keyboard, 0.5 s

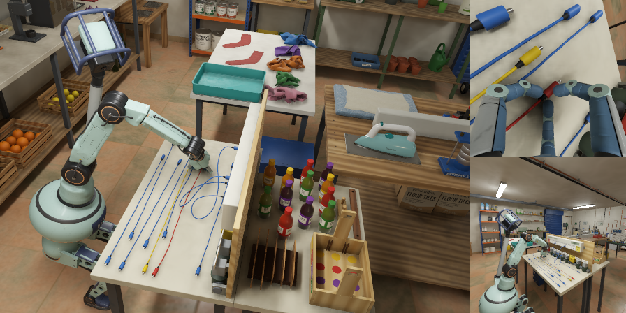R -62 1157 1447, 13 83 54, 94 -28 21, 20, tips 0 -17 132, 16 9 133, -16 10 133. Base. Camera 1165, 5 60 80, 100 -8 0

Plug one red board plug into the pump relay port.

> x10 thumb 0 6 0 index -3 -2 -1 middle 6 -4 1
